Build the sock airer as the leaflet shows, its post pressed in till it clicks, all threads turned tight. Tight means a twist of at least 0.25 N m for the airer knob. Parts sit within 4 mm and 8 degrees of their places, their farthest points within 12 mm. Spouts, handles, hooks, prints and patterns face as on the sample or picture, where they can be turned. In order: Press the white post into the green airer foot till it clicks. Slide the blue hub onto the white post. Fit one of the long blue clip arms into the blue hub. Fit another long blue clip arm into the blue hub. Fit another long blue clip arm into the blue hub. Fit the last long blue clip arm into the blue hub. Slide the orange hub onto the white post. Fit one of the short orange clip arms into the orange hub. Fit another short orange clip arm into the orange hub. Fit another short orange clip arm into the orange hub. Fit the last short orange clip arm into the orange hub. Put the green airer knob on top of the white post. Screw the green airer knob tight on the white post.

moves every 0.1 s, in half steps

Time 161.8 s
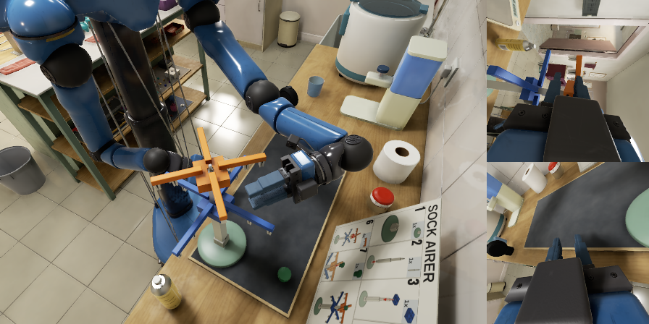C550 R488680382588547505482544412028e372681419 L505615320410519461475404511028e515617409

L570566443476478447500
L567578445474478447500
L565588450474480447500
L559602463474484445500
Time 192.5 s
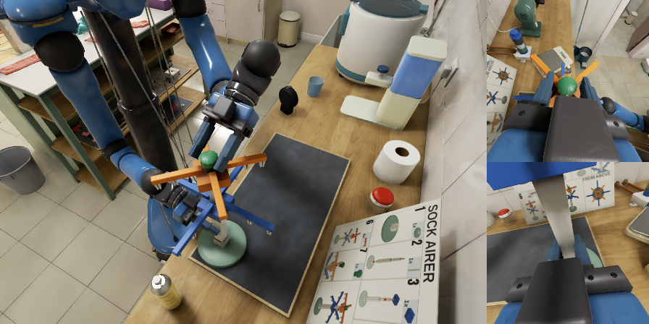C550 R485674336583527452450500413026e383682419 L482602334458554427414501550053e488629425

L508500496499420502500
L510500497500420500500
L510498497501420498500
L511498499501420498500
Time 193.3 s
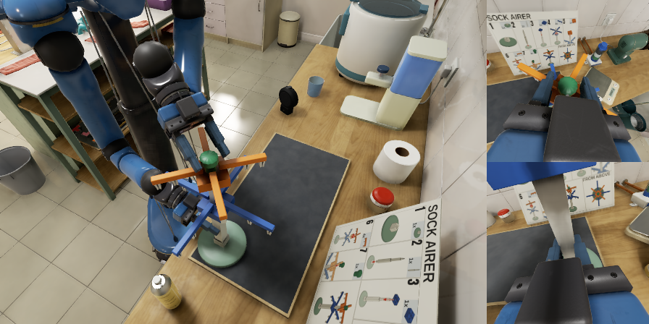C550 R485674336584527452450500413026e384682419 L486602335556553436425500434053e455635421

L506500506502420501500
L504500508500422500500
L504498508501428498500
L502498507501438498500
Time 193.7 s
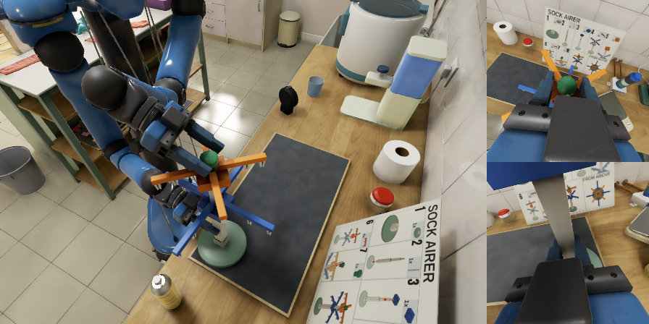C550 R485674336584527452450500413026e384682419 L487602336582553477472501404053e446620415

L502498507500448500476
L503500505500460500500
L503500505500470500500
L501500503499484502500
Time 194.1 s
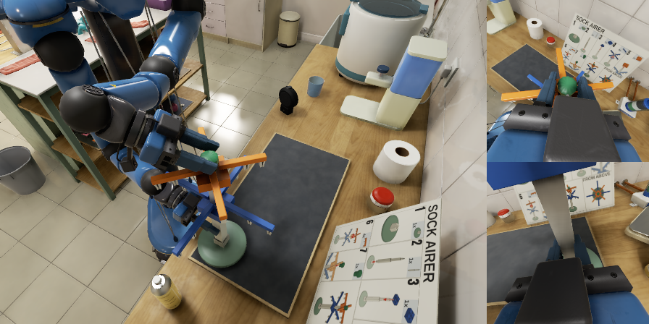C550 R485674336584527452450500413026e384682419 L487602337585553501501500400037e445601411

hold
L500502500499508502500
L501502498500516500500
L501502496500528500493
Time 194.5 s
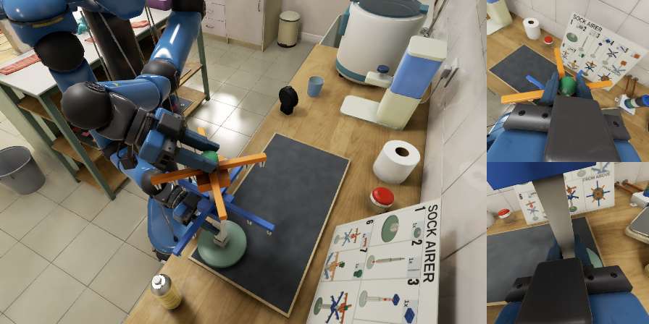C550 R485674336584527452450500413026e383682419 L487602337585553494493501400035e445603412

L501502496499542502504
L499502496499552502500
L500502494500560500500
L498502493500568500500
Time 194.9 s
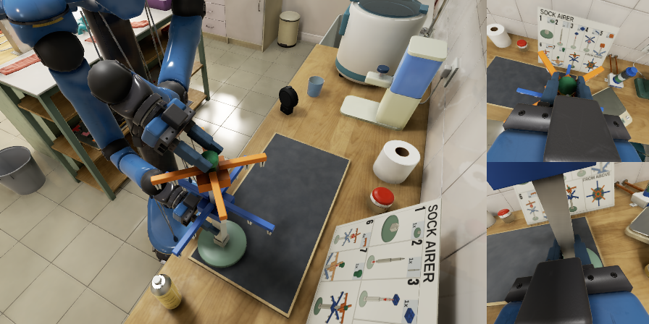C550 R485674336584527452450500413026e383682419 L486602336575553461453501412035e447623416

L498502493500572500500
L496502492500572500500
L496502494500572500500
L496502494500572500500
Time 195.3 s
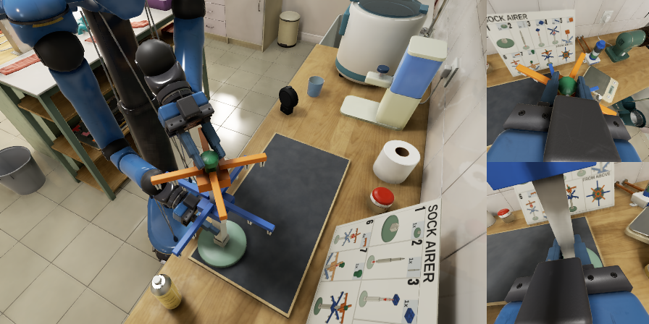C550 R485674336583527452450500413026e384682419 L485602334543554427414500449035e456635421

L494502494500572500500
L493502496500572500500
L492502497500572500500
L492502497500572500500
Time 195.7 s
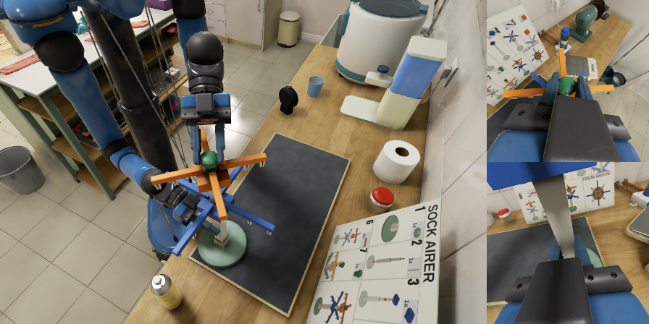C550 R485674336583527452450500413026e384682419 L484602334499554416400501501035e472638425

L492502499500572500500
L492502499500572500500
L491502501500572500500
L493502502500570500500
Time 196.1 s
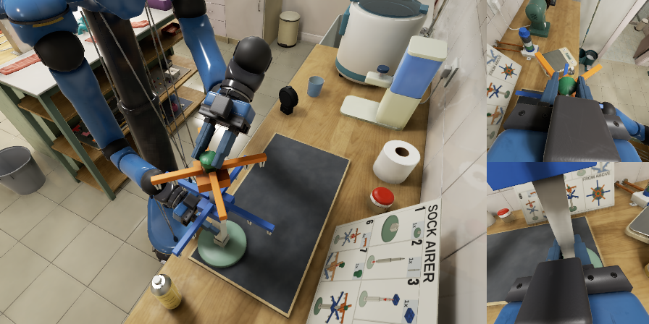C550 R485674336583528452450500413026e384682419 L482602334460554426412501548035e486631426

L493502502500570500500
L494502504500568500500
L495502503500558500500
L497502503500550500500
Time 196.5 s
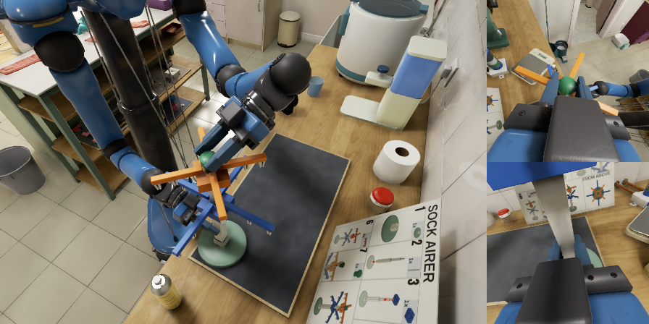C550 R485674336583527452450500413026e384682419 L481602335427553458451501587035e493614422

L497502503500540500500
L497502501500528500500
L500502500500516500500
L500502500
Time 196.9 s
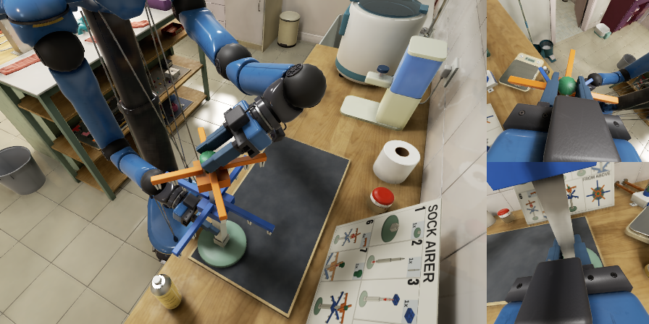C550 R485674336583527452450500413026e384682419 L480602336420553473468501595035e494597420

hold
hold
L501502498500498500518
L499502497500496500500
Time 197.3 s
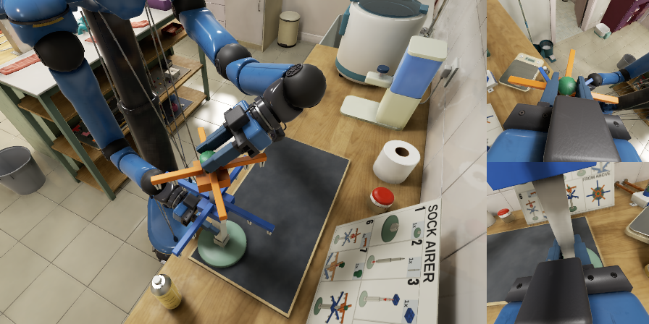C550 R485674336583527452450500413026e384682419 L480602336420553472467501594035e494597420

L501502498500488500500
L501502496500480500500
L502502494500468500500
L502500494500456500500
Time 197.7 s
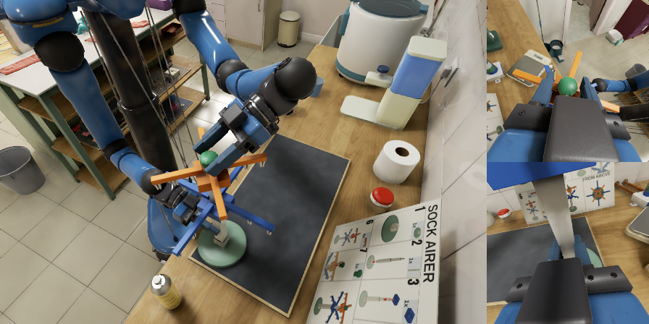C550 R485674336583527452450500413026e384682419 L481602335427554457450501586053e494609421

L503500497500446500500
L506500496500436500500
L506498496500428500500
L506498496500424500500
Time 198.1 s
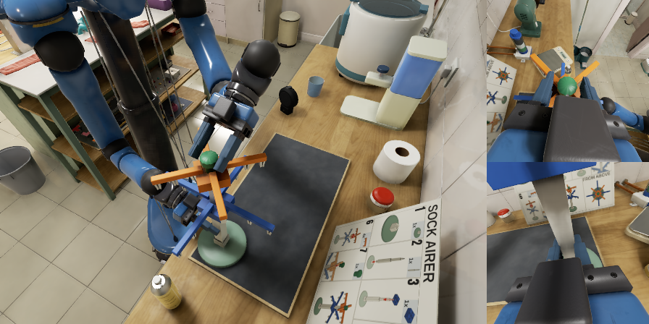C550 R485674336583527452450500413026e384682419 L482602334458554427414501550053e488629425

L508498496500422500500
L510498497498420499500
L511500498498418499500
L511500499500418500500
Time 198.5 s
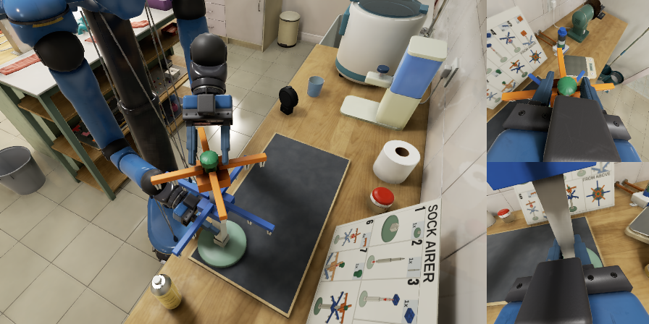C550 R485674336584527452450500413026e384682419 L484602334508553416400500491053e473638425

L510500501502418501500
L509498503500418500500
L509500505501418498500
L507500504503418499500
